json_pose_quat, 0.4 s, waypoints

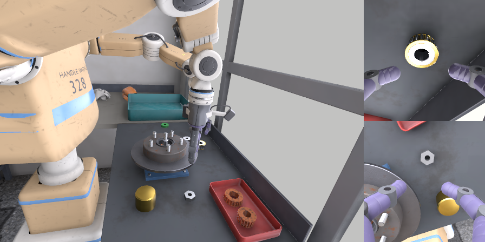R 395 -164 154, 0 0 -100, -44 -90 0, 42, tips 0 -30 146, 0 28 147. L 528 114 57, 11 -17 -98, 83 55 0, 53, tips 0 35 134, 0 -35 134. Base. Camera 238 -574 427, 25 89 -38, 97 -24 8
{"right": {"position": [0.395, -0.164, 0.154], "rotation": [0.000, 0.974, -0.226, -0.002], "gripper": 0.042, "thumb": [0.000, -0.030, 0.146], "index": [0.000, 0.028, 0.147]}, "left": {"position": [0.528, 0.114, 0.057], "rotation": [0.089, 0.472, 0.876, -0.050], "gripper": 0.053, "thumb": [0.000, 0.035, 0.134], "index": [0.000, -0.035, 0.134]}, "base": [0.000, 0.000, 0.000]}

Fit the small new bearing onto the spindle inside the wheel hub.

{"right": {"position": [0.395, -0.169, 0.071], "rotation": [0.001, 0.971, -0.238, -0.002], "thumb": [0.000, -0.029, 0.145], "index": [0.000, 0.029, 0.147]}, "left": {"position": [0.529, 0.107, 0.016], "rotation": [0.090, 0.412, 0.906, -0.043], "gripper": 0.054, "index": [0.000, -0.036, 0.135]}}
